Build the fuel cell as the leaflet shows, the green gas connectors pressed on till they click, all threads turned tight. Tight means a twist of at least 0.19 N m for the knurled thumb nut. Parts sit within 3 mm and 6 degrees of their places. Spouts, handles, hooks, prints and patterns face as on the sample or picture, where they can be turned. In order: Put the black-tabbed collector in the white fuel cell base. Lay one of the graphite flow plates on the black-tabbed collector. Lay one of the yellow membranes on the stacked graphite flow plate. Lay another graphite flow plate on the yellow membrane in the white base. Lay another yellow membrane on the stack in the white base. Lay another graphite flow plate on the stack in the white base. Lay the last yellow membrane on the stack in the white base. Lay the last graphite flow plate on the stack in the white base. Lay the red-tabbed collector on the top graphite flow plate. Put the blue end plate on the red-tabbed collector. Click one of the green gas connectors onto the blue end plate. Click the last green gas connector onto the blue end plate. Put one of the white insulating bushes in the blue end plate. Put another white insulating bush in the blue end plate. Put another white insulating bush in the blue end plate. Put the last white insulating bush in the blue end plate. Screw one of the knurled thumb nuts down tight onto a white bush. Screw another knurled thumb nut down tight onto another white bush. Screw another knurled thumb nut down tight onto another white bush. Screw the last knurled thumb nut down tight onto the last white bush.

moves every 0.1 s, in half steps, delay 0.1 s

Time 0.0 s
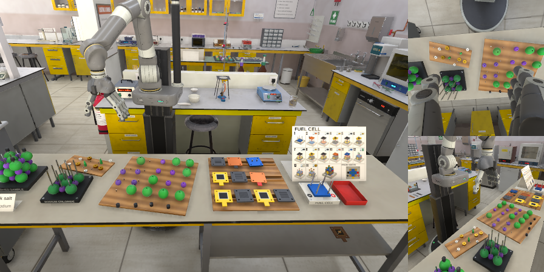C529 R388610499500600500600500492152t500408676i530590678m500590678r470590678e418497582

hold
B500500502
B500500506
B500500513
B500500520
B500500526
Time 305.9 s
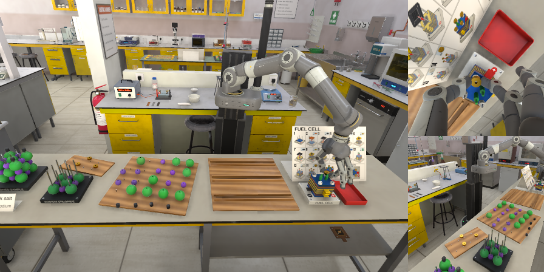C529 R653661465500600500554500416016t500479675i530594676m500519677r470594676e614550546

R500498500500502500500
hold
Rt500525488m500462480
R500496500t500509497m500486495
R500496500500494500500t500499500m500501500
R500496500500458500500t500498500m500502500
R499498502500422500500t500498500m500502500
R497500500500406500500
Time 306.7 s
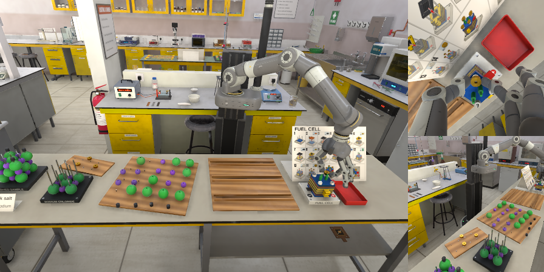C529 R653660465501600500571499430022t500476675i530594676m500521677r470594676e613550545

R498500499502402501500i500502499m500501500r500502499
R498500499500402500500t500499499e482498487
R500500500500410500500
R500500503500444500500
hold
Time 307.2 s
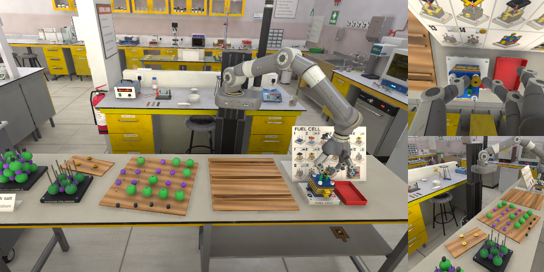C529 R653660465500600500599500510024t500475675i530596675m500523677r470596675e607548541

R500500500500498500500t500500501i500507497r500507497
Rt500499501i500518490m500501500r500514492
Rt500501501i500528482m500497500r500528482
Rt500503501
Rm500496501r500515489
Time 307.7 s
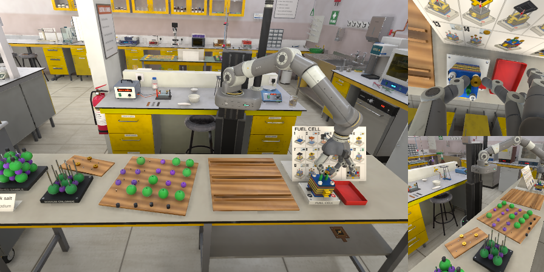C529 R653660465500600500599500514024t500475675i530617663m500522677r470616664e606548541

Rt500504500m500501500
Rt500506498i500500499m500492497r500500499
Rt500518492i500497503m500472487r500495504
Rt500529485i500493506m500456474r500493506
R500500500t500532483i500492506m500452470r500492506
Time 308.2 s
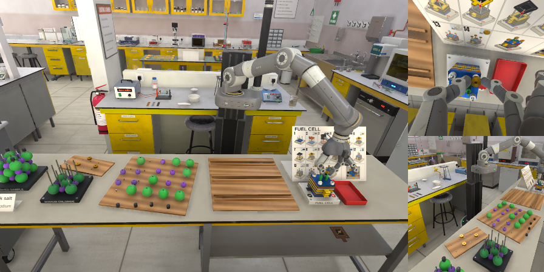C529 R653661465500600500599500514017t500478675i530623659m500519677r470622659e606548541

R500500500500504500500t500532483i500492506r500492506
R500498500500518500500i500492506m500453471r500492506
R500498500500534500500i500492505r500492505
R500498500500542500500i500492505r500492505
R500498500500540500500i500492505r500492505
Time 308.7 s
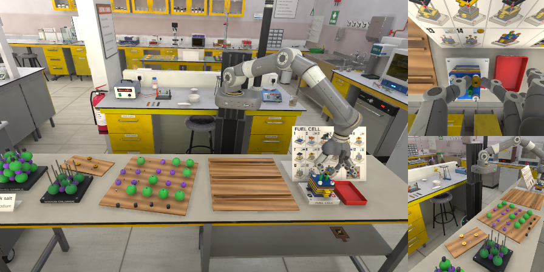C529 R652661465500600500600500496016t500479675i530610668m500519677r470609668e607548541

R500498500499524502500i500492505r500492505
Ri500492505r500492505
R498498493500502500500i500493504r500492504
hold
R499498494497502500500
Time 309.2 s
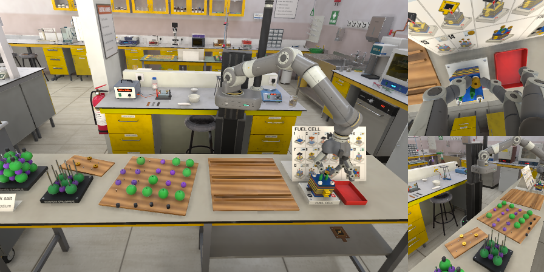C529 R653661465500600501598500481016t500479675i530599675m500518676r470598675e608549542

R499498494497514500500r500497501
R498498493500524500500
R498498493500516500500
hold
R496498492499502502500
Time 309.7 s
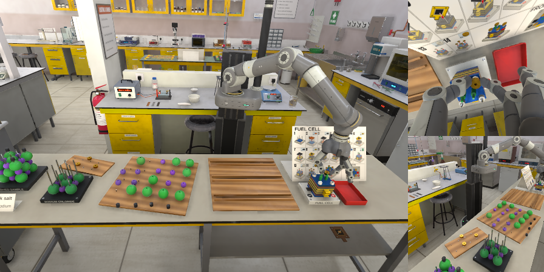C529 R653661466501600500595500470015t500479675i530598675m500518676r470594676e609549543

hold
hold
R498500499500500500500
hold
hold
hold
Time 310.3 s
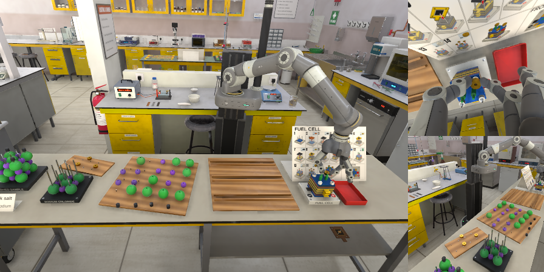C529 R653661466500600501595500470015t500479674i530598675m500518676r470594676e609549543

R500500500500500500500
hold
hold
hold
R500500500500500500500
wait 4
Rt500518492m500472487
Rt500502499m500497499
Rt500499500m500501500
Rt500498500m500502500
Rt500497500m500503500
Rt500497500m500503500
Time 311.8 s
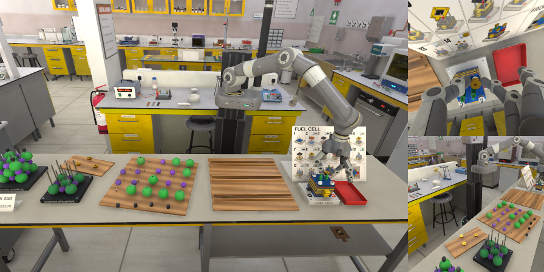C529 R653661466500600501596500471020t500477675i530598675m500520677r470594676e609548543

Rt500497500
Ri500502499m500502500r500502499
Rt500498500i500514492m500503500r500515492
Rt500498501i500516490m500503501r500520489
R498494499t500498501i500515490m500503501r500517490
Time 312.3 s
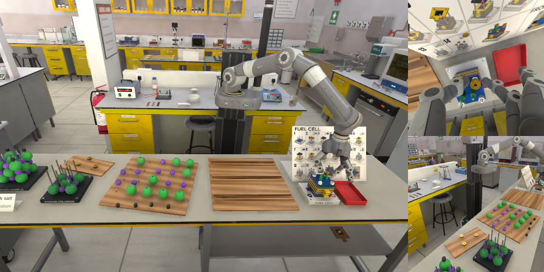C529 R653661466500600501596500470027t500473675i530601674m500523677r470598675e609549543

R498482493500498500500i500513491r500515490
R497466490497494500500i500512491r500512491
R498452493499490502500t500499500m500501500r500509493
R499446494500488500500i500505496r500505495
R500456493500490500500
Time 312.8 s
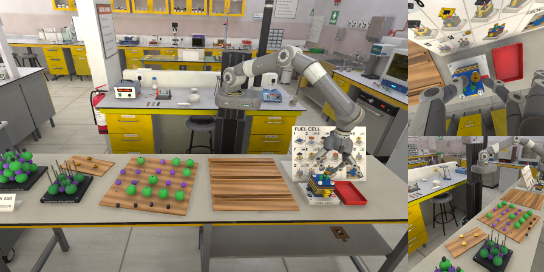C529 R653654464500600500597500475031t500472676i530623659m500526678r470622659e608546544

R499472494500492500500
R501488498
hold
hold
hold
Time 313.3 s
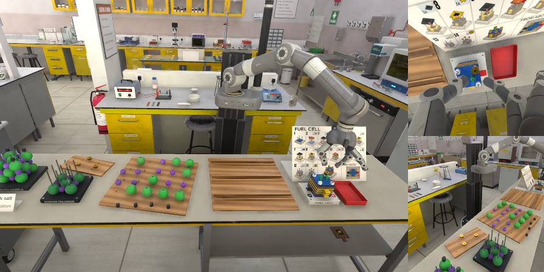C529 R653647463500600500598500481032t500471676i530624657m500527678r470624657e606544544

hold
hold
hold
R498500499
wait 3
B500500498
B500500494
B500500486
B500500478
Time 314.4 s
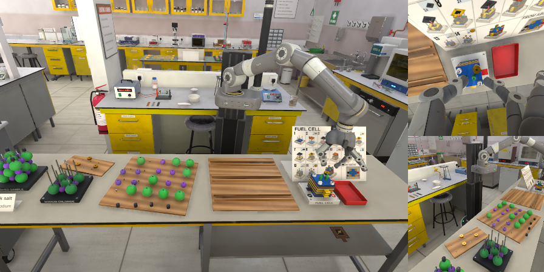C529 R651647462500600500598500479032t500471676i530624657m500527678r470624657e606544543

R496500499 B500500471
B500500465
B500500458
B500500451
R498500499 B500500445
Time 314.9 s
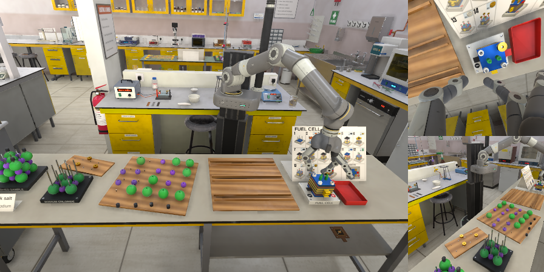C529 R628647451500600500594500466032t500471676i530625657m500527678r470624657e595544538

B500500440
R497500500 B500500436
B500500431
B500500427
R497498500500502500500 B500500424
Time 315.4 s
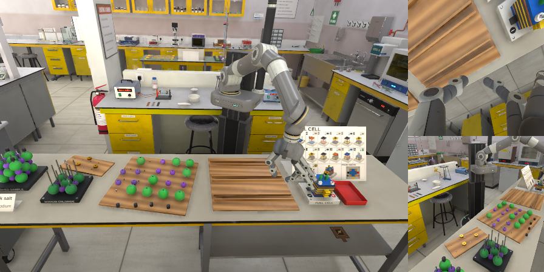C529 R582647438500600500583500444032t500471676i530625657m500527678r470624657e573544530

B500500422
R500500500500500500500 B500500420
R500500500 B500500419
B500500419
B500500419
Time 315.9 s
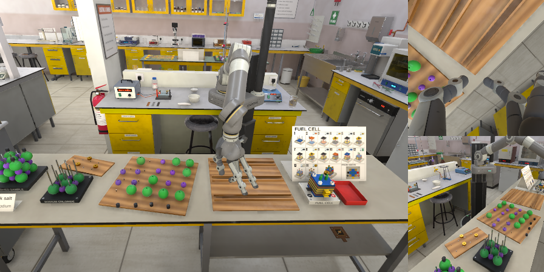C529 R524647438500600500561500421032t500471676i530625657m500527678r470624657e544544529

B500500420
B500500422
B500500424
B500500427
B500500431
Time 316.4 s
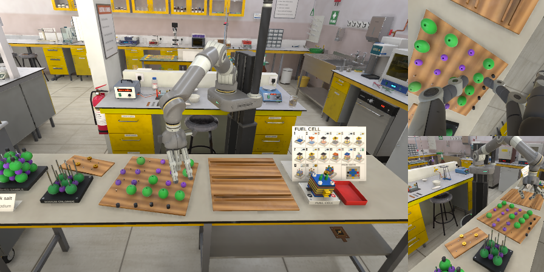C529 R469647456500600500535500406032t500471676i530625657m500527678r470624657e515544537

B500500435
B500500440
B500500445
B500500452
R503500500 B500500458
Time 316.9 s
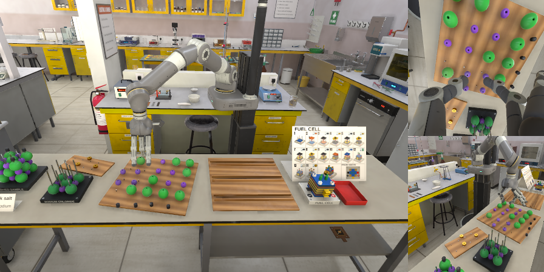C529 R431647481500600500512500401032t500471676i530625657m500527678r470624657e495544549

B500500464
B500500471
R501498498 B500500479
B500500486
R504500498 B500500493
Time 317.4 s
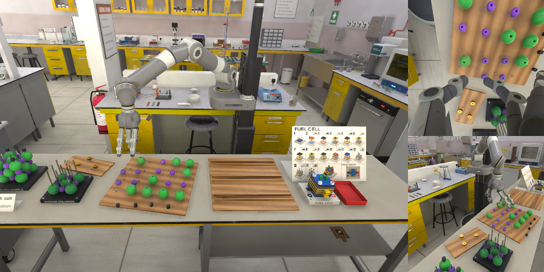C529 R416647496500600500500500400032t500471676i530625657m500527678r470624657e486544557

B505500499
B517500501
B531500501
B543500500
R494502501 B551500500
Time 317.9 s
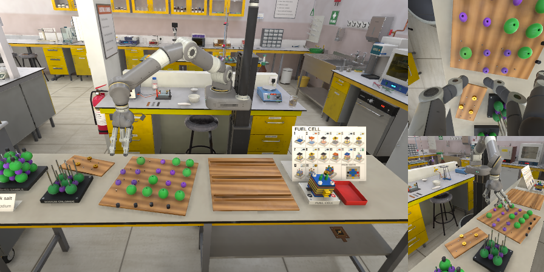C529 R406647496500600500500500400032t500471676i530625657m500527678r470624657e478544557

B556500500
B557500500
B554500500
B546500500
B535500500
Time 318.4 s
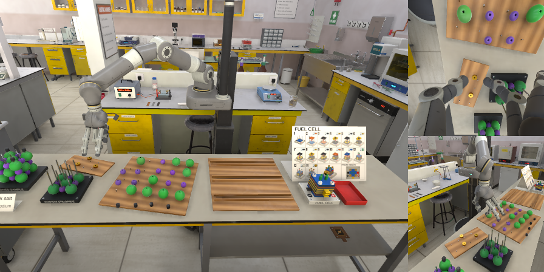C529 R375647495500600500500500400032t500471676i530625657m500527678r470624657e448544556

B522500500
hold
hold
hold
hold
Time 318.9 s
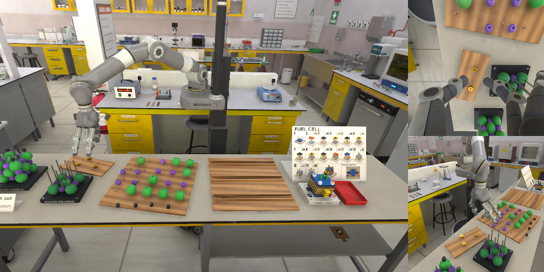C529 R368647494500600500500500400032t500471676i530625657m500527678r470624657e437544556

hold
hold
hold
hold
R499502502
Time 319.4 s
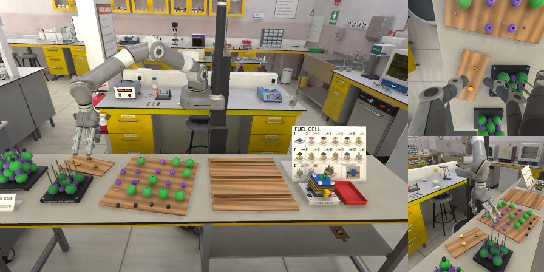C529 R368647494500600500500500400032t500471676i530625657m500527678r470624657e437544556

R494514501500492500500
R490530500500484500500
R483550503500476500500
R480562503500470500500
R480566503500468500500
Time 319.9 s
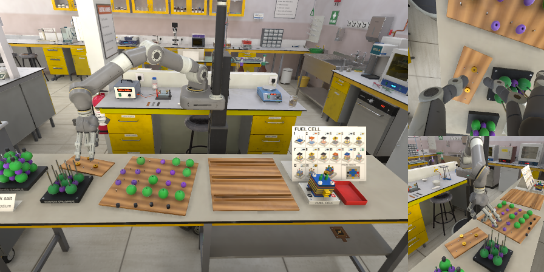C529 R365656495500600500514500401032t500471676i530625657m500527678r470624657e434548556

R480566503500468500500
R483562503499470502500
R489554502499474502500
R494536501500484500500
R498518499
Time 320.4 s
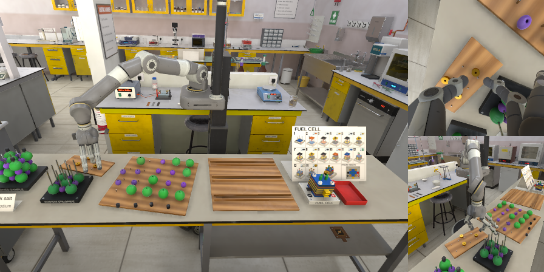C529 R361672495500600501541500409032t500471676i530625657m500527678r470624657e428561555

R500508500499498502500
hold
R500500500
hold
hold
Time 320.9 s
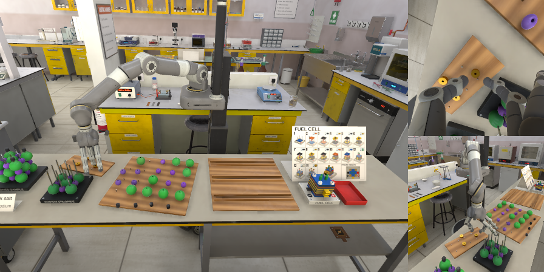C529 R361674495500600500542500409032t500471676i530625657m500527678r470624657e427563555

hold
R500514503
R502528504
R502534501
R500532500
R500524500
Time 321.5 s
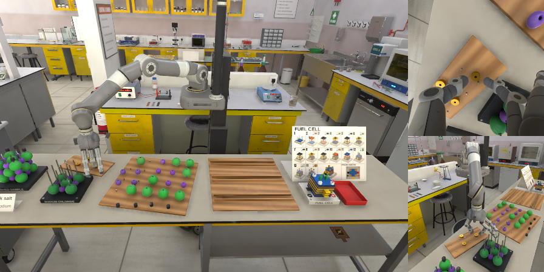C529 R361679495500600500542500409032t500471676i530625657m500527678r470624657e426566555

R500514500
R502506501
R502502501
hold
R500500500
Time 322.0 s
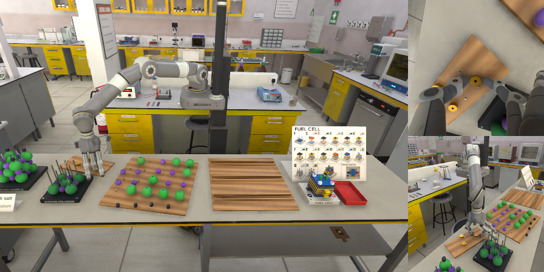C529 R361683495500600500542500409032t500471676i530625657m500527678r470624657e426568554

Rt500504500m500496500
Rt500505500
Rm500496500
Rt500505500m500496500
Rt500505500m500496500
Rt500505500m500496500
Rt500501499m500498499
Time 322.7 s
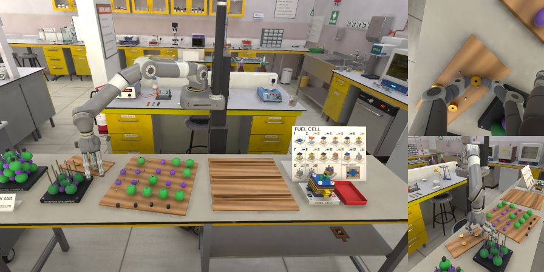C529 R361683495500600500542500409022t500476676i530625657m500522678r470624657e426568554

Rt500503499i500498501m500494498r500499502
Rt500506498i500494505m500489496r500496504
Rt500507497i500493506m500489496r500493506
R500498500t500508497i500492506m500489496r500493506
R500492500i500492506r500492506
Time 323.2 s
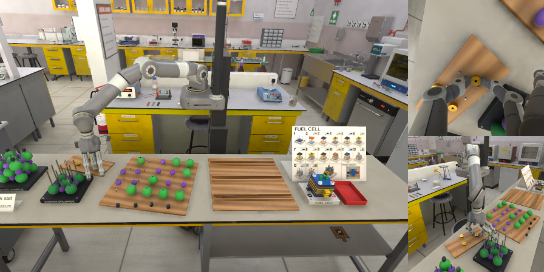C529 R361683495500600500542500409019t500477676i530620661m500520678r470621660e426568554

R500482500i500492506r500492506
R502464501498498499500t500507498i500492505r500492506
R502448501501496498500i500492505r500492505
R503428500500494500500i500492505r500492505
R510416497500492500500i500492505r500492505
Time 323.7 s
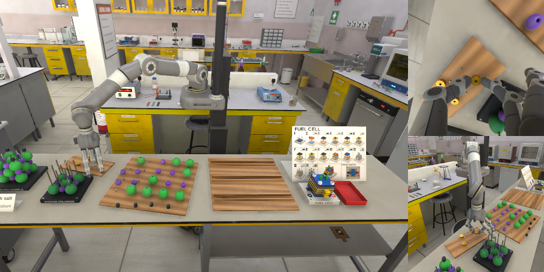C529 R361676495500600500544500410019t500478675i530607670m500520677r470610669e427563555

R517412497500490500500i500492504r500492505
R520420497501490498500e525452503
R514440498501494498500
R508460496501496498500i500496501r500499500
R503482500
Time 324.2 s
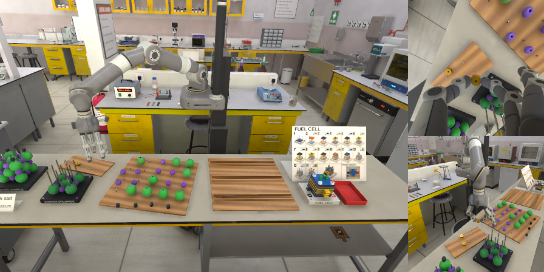C529 R365654494500600499551500414019t500478675i530598675m500520677r470600675e432549557

hold
Rr500498501
hold
Rr500497501
R499498502 B494500500
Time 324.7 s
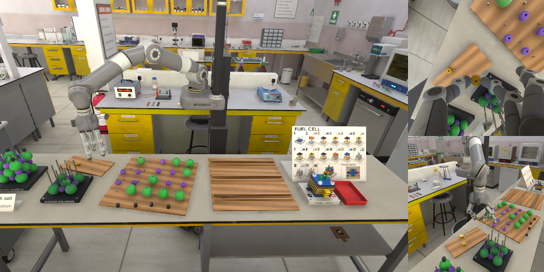C529 R365652494501600500552500414019t500478676i530594676m500520677r470598675e432548558

B483500501
Rr500498500 B470500502
R507496500 B460500504
B451500505
B445500505
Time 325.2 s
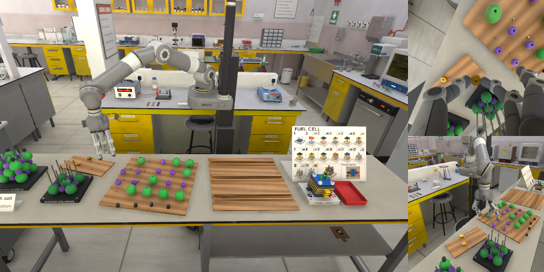C529 R381652494501600500552500415019t500478676i530594676m500520677r470594676e444548558

B440500505
B437500505
B437500505
B440500505
B444500505
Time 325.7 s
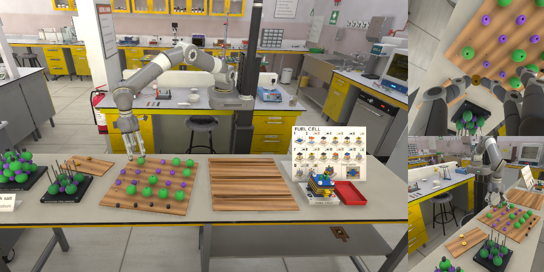C529 R417652493500600500554500416019t500478676i530594676m500520677r470594676e479548558

B451500504
B460500504
B471500503
B482500502
hold
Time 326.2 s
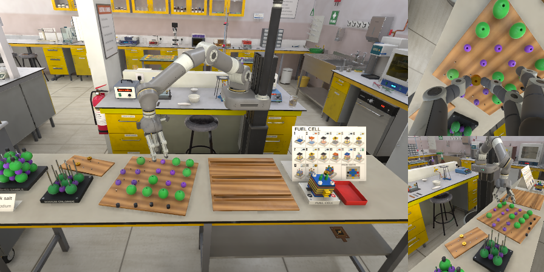C529 R442652493500600500555500416019t500478676i530594676m500520677r470594676e505548559

B499500504
B501500512
B500500522
R505498496 B500500531
B500500539
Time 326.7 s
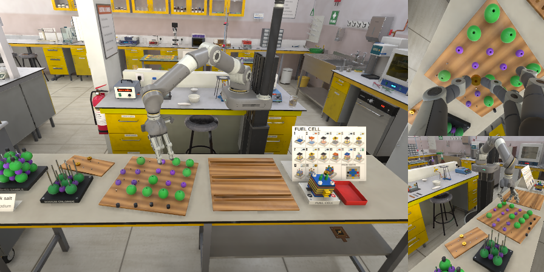C529 R449652486501600500559500419019t500478676i530594676m500520677r470594676e509548556

B500500546
B500500553
R503498500 B500500560
B500500565
R503498500 B500500570
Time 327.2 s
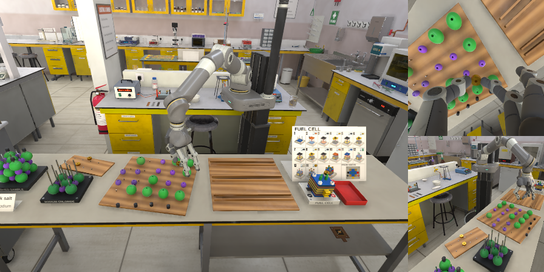C529 R481652463501600500574500433019t500478676i530594676m500520677r470594676e524548544

R502498501499498502500 B500500574
B500500576
B500500578
R500500500 B500500580
B500500580
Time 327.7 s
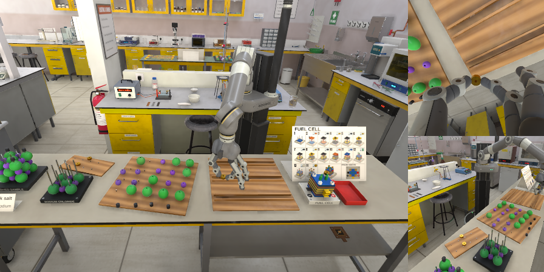C529 R533652441500600500591500458019t500478676i530594676m500520677r470594676e550547532

B500500578
B500500576
B499500573
B499500569
B500500564
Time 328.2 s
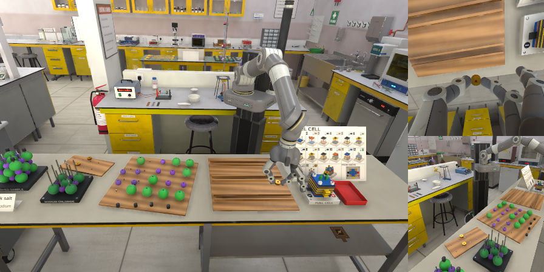C529 R589652436500600500599500487019t500478676i530594676m500520677r470594676e580548528

B500500559
R496500499 B500500553
B500500545
B500500537
B500500529
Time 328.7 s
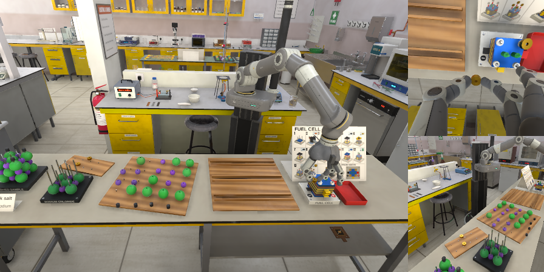C529 R628652442500600500600500507019t500478676i530594676m500520677r470594676e601548531

R497498500 B500500521
B500500512
R496500499501502498500
hold
hold
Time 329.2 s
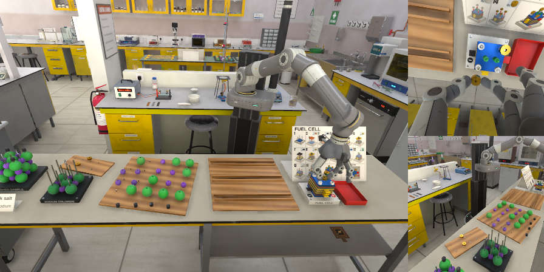C529 R638652445500600500599500512019t500478676i530594676m500520677r470594676e608548533

hold
R506500519500486500500
R509504534500474500500
R508512526499478502500
R503518510499490502500
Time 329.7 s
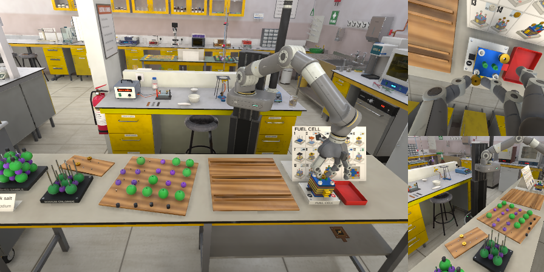C529 R639653450500600500597500524019t500478676i530594676m500520677r470594676e607544534

R500516500500496500500
R498508499
hold
hold
hold
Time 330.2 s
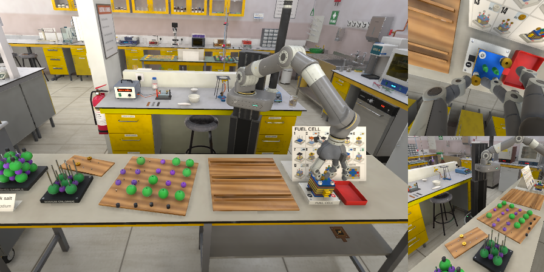C529 R639656450500600500596500527019t500478676i530594676m500520677r470594676e607545534

hold
hold
R500498500
R502498501
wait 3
R498504499
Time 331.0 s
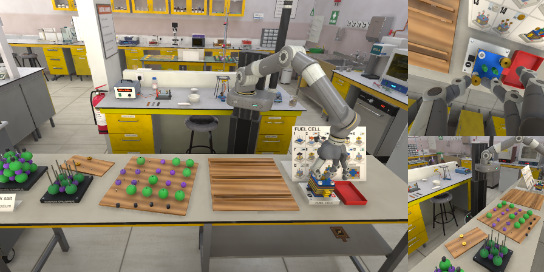C529 R639655450500600500596500527019t500478676i530594676m500520677r470594676e608545534

R500508497
R500510497
R498508499
R500508500
R500508500
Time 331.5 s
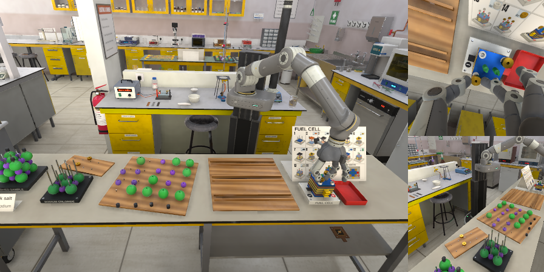C529 R639658450500600500596500527019t500478676i530594676m500520677r470594676e608546533

hold
hold
hold
R499500502
R499500502500506500500
R499500502500542500500
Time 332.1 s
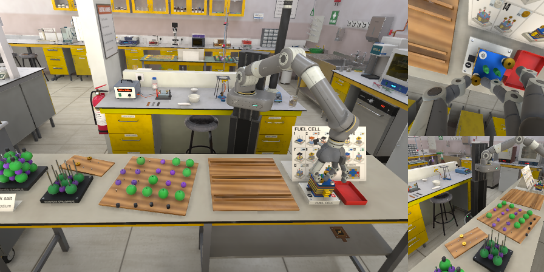C529 R639659450500600500596500527019t500478676i530594676m500520677r470594676e608547533

R499500502500582500500
R500500503500598500500
R500500503500598500500
R502500501500598500500e529506511
R502500501500598500500
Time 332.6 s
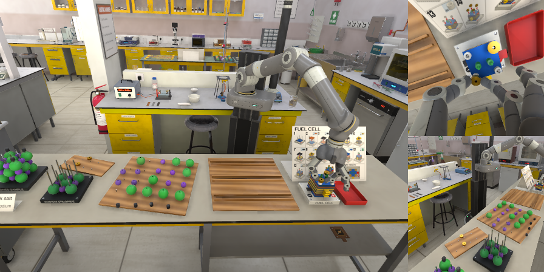C529 R639659450500600500590500457019t500478676i530594676m500520677r470594676e612547535

R500500503500598500500
R502500501500592500500
R502500501500556500500
R500500500500518500500
hold
